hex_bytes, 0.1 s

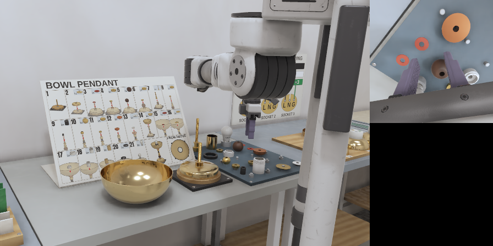R 261 360 1357, 1 100 -2, 4 -2 -100, 40. Base. Camera 425, 1 23 97, 100 -4 0

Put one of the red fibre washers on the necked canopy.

8137E2884800800800A31800800800
